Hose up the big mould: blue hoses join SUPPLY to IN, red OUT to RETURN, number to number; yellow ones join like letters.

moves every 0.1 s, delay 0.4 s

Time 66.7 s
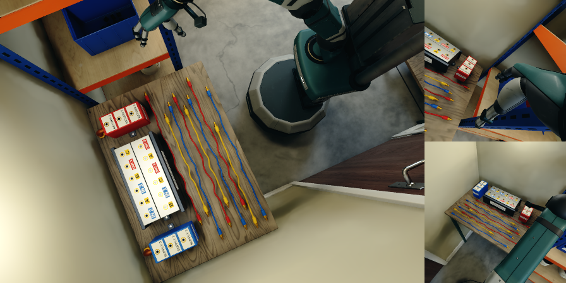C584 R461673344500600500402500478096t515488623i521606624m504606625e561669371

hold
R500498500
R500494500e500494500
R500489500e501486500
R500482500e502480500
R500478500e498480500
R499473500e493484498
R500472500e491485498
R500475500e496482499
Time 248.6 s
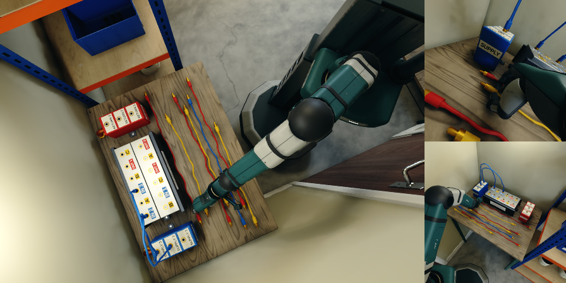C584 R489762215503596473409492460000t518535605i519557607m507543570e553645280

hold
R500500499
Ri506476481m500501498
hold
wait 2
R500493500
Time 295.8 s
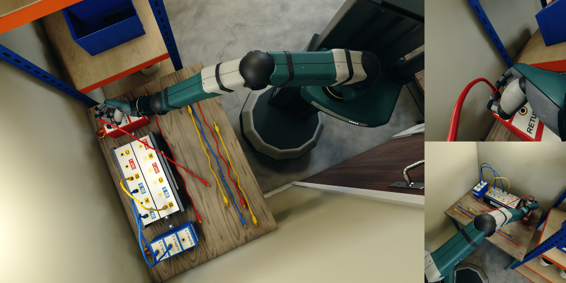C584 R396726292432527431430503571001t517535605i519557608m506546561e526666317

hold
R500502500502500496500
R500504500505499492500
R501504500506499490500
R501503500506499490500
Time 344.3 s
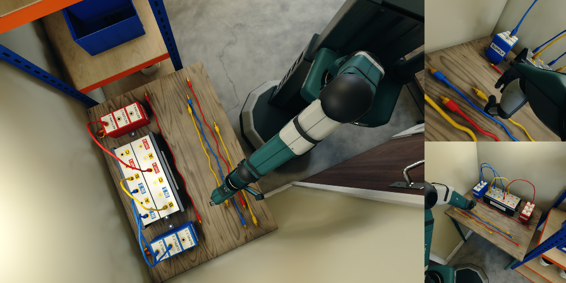C584 R508752227510599487414502449011t518528607i518566608m506543574e564628287

R501512499
R500508500
hold
R500501500
hold
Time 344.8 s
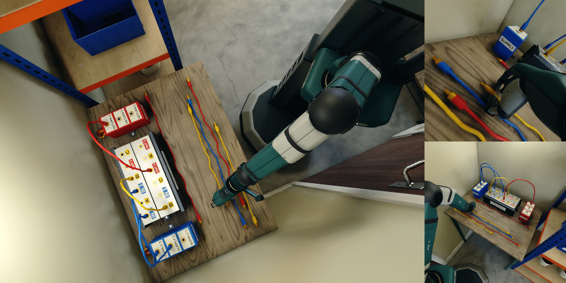C584 R509761224510599488415502447011t518528607i518566608m506543574e560635282

Rt499500500
Rt499505500i500495500
hold
Rt500505500i501495500
Ri501495500
Ri501495500
Rt500503499i500495500
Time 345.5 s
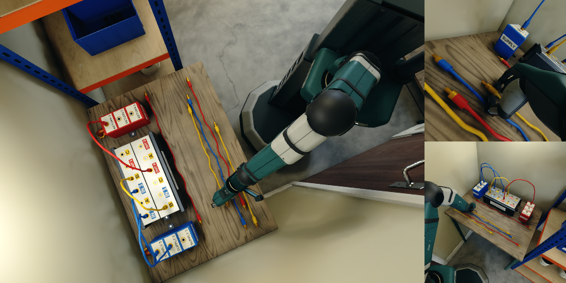C584 R509762224510599488415502447011t518528607i518565608m506543574e560636281

Rt500500499i500499499
Rt501510494i502490494m500500499
Rt502521488i504481487m500500497
Rt503527483i505476482
Rm500500497
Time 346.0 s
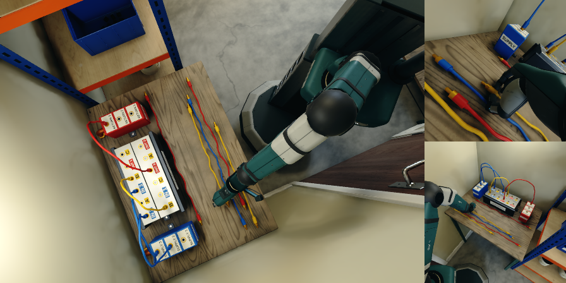C584 R509762224510599488415502447004t518532607i519558608m506543574e560636281

Rm500500497
Rt504525484i505476482m500500497
Rt504525483m500500497
hold
R500500500t504526482i506475480m500500497
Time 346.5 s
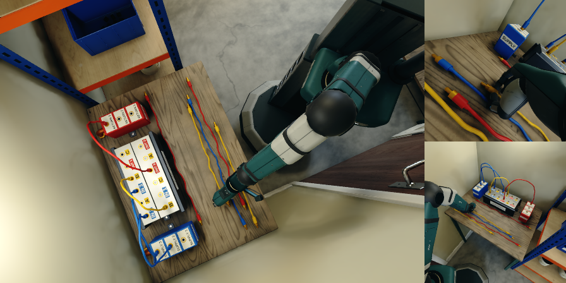C584 R509763224510599488415502447000t518535605i519556607m506543571e560636281

R500494500
R500486500m500500497
R499473501500499501500
R496464503501497504500
R492465506502493508500m500501498
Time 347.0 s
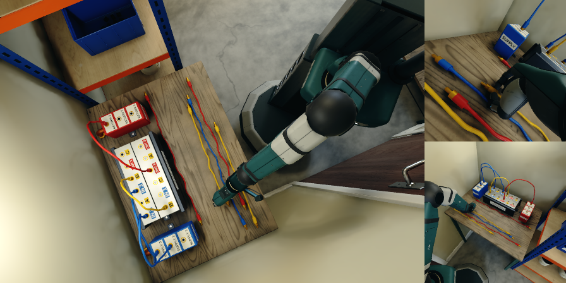C584 R509762224510599488415502447000t518535606i519556608m506543567e560636281

R488472509503490512500
R486479511504489514500
R486481511504489514500
R487482510505489514500
R486483510505489515500
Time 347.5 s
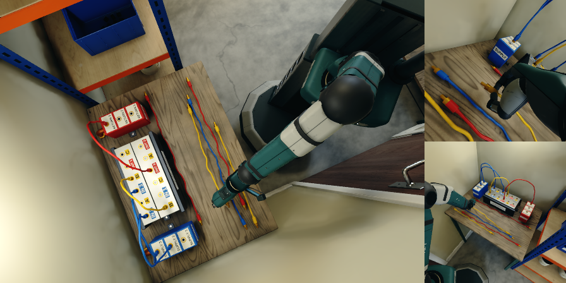C584 R507749226504599489418497443000t518535606i518556608m506544564e565628287

R486484511506490515500
R486483511506491515500
R487483511506491515500
R487484511506492515500
R486485511507492515500
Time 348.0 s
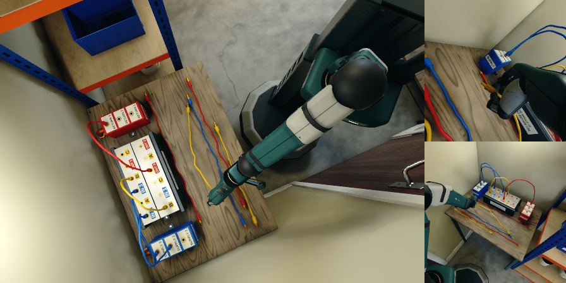C584 R499739231480598495434483427000t518535606i518556608m506544563e567623293

R486487511508492516500
R486488510508493516500
R487490511508493515500
R487492511508494515500
R487494511508494516500
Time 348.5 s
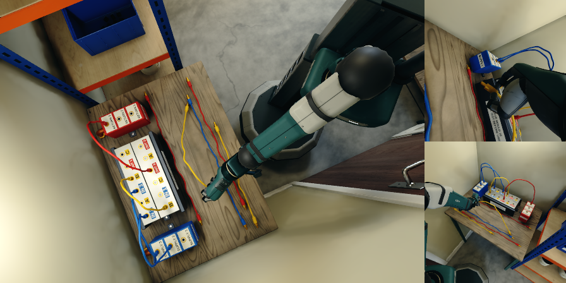C584 R491730237455589500453476415000t518535606i518556608m506544563e569620297

R486495510509494516500
R486495510509495516500
R486495511509496516500
R487496511510496515500
R486497511510497515500
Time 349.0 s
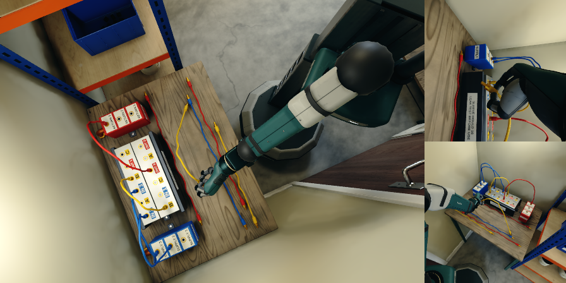C584 R483724242431572505471478407000t518535606i518557608m506544563e568619299

R486496511510497516500
R486496510510497516500
R485497510510498516500
R479498507510499515500
R471499501510499513500
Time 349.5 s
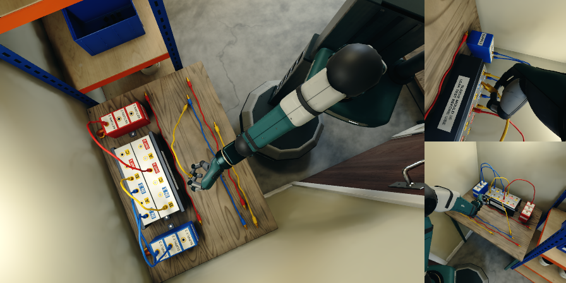C584 R475721248413549508484488402000t518535606i518557608m506544563e564622299

R462502491507500509500
R456505483503500505500
R458508480
R465509482500500500500
R476510486
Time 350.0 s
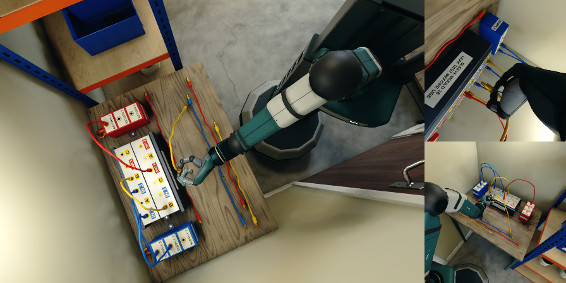C584 R465719251403522512489502401000t518535606i518556608m506544563e557627297

R484509490
R492506494
R498502497500500500500
hold
hold
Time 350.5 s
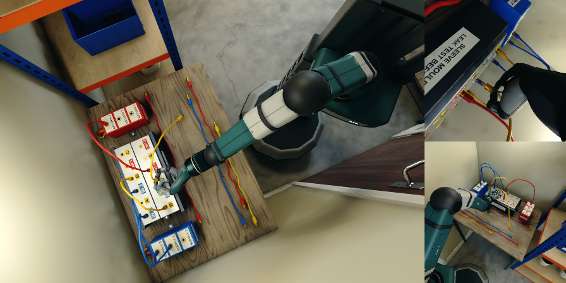C584 R445722243402517513488505401000t518535606i518556608m506544563e548640293

hold
hold
hold
hold
hold
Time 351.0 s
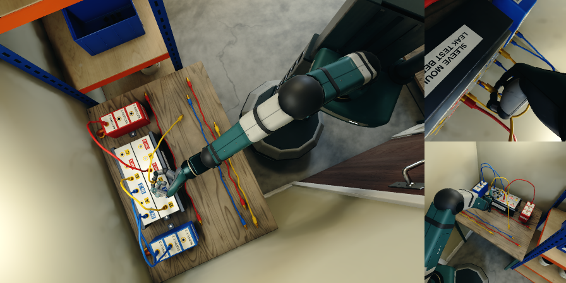C584 R443724241402517513488505401000t518535606i518556608m506544563e546642292

R501503500501500499500
R501506500502500499500
R501507499502500499500
R500506499
R500505500501500500500
R500505500
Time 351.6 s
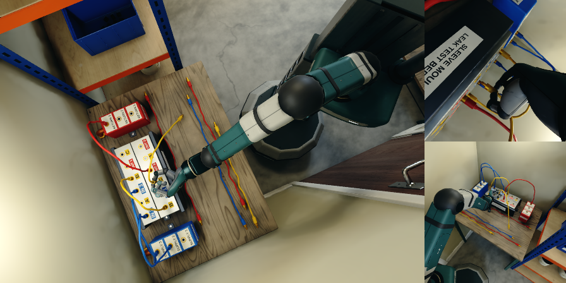C584 R443724241402518513488505401000t518535606i518556608m506544563e546642292

R499504499
R497504498
R495504498
R495504498
R496504498
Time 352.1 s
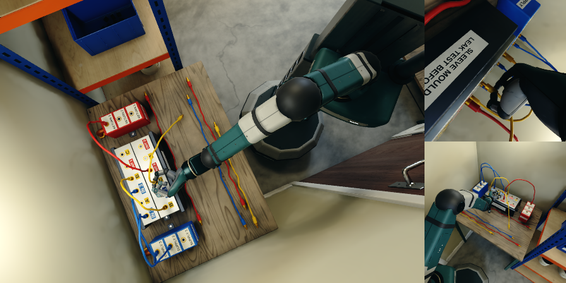C584 R443727241402518513489507401000t517535606i518557608m506544563e545643291

R497504498
R499504499
R501505501
R502506502
R503507502
